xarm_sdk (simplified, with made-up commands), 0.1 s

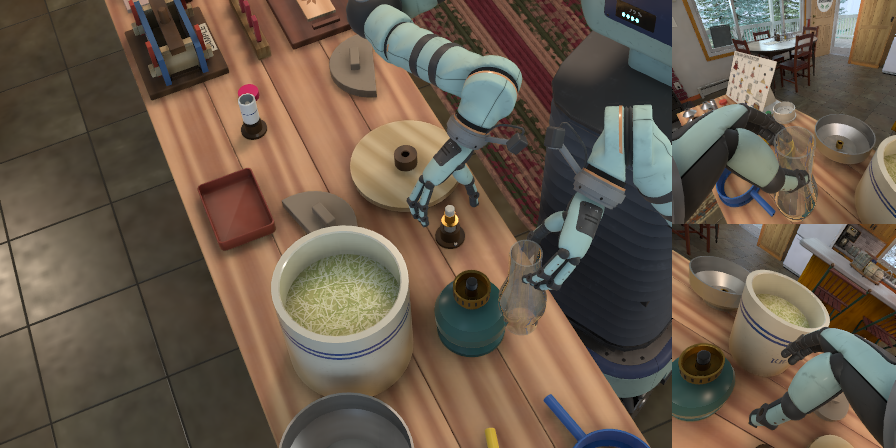R 506 -90 200, 12 25 -96, 87 -49 -2, 70, tips 13 -2 104, 18 80 105, 3 81 105. L 580 101 320, 41 -49 -77, -76 -65 1, 36, tips 13 -14 104, 18 -63 105, 4 -62 105. Base. Camera 1182 441 1367, -38 -45 -81, -66 74 -10
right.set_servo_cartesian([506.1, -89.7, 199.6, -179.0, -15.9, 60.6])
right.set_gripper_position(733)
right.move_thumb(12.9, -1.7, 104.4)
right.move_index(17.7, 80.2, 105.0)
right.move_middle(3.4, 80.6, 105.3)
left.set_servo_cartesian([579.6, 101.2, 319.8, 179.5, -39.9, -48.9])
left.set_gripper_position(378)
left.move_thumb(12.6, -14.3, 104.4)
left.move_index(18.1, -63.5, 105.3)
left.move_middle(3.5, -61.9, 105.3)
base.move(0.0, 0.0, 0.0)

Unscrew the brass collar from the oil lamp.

right.set_servo_cartesian([530.1, -52.0, 190.7, -179.6, -8.5, 54.8])
right.move_thumb(12.8, -2.4, 104.2)
right.move_index(17.7, 80.4, 105.0)
right.move_middle(3.5, 80.2, 105.3)
left.set_servo_cartesian([590.5, 145.6, 316.3, 179.4, -39.9, -49.2])
left.set_gripper_position(219)
left.move_thumb(13.7, -25.8, 102.4)
left.move_index(17.8, -55.8, 104.2)
left.move_middle(3.6, -57.5, 104.3)
base.move(-0.2, 0.0, 0.0)
